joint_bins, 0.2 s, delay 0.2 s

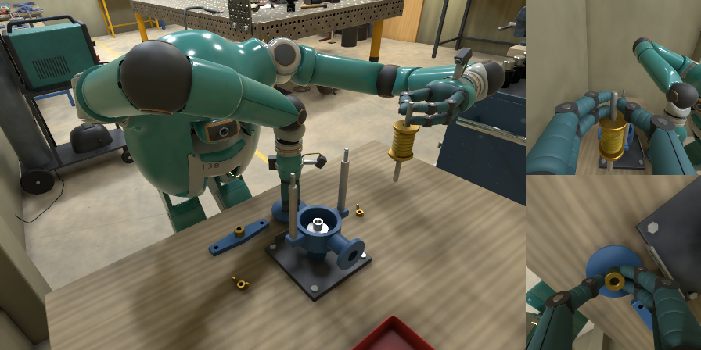R joints 136 28 -102 113 -79 60 -37, 337 63 34, -1 0 -100, 82 -57 -1, 18, tips 0 -18 145, 12 17 146, -12 17 146. L joints 63 70 -16 88 -25 70 -159, 532 186 297, -1 -100 -1, -100 1 1, 5, tips 0 12 145, 12 -10 146, -12 -10 147. Torso joints 382. Base. Camera 822 -314 536, -70 44 -56, 57 82 -6

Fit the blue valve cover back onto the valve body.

138 136 136 131 141 135 122 7 128 128 128 128 128 128 128 128 128 128 128 128 129 128 128 128 0 128 128 128 128 128 128 128 128 128 128 128 128 128
